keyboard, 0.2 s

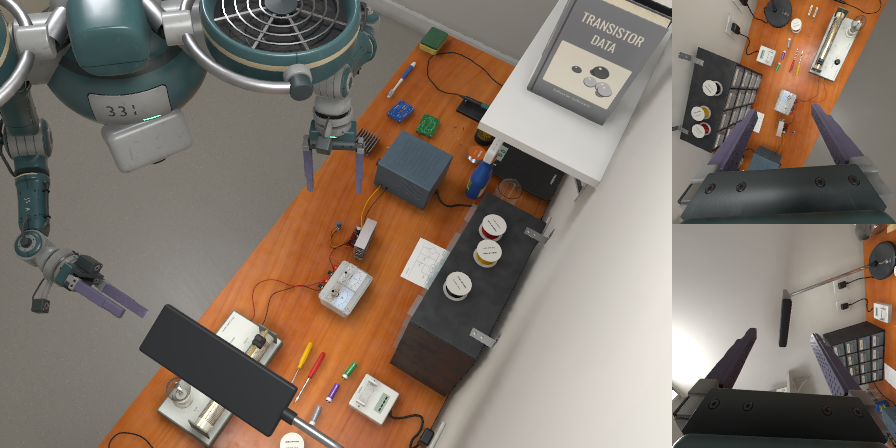R -294 1071 427, 85 0 -53, 22 91 36, 80. L 68 992 662, 8 96 -28, -99 11 8, 80. Camera 1541, 6 86 50, 100 -7 0

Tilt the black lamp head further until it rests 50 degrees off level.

R> d18 f1 s10 x40
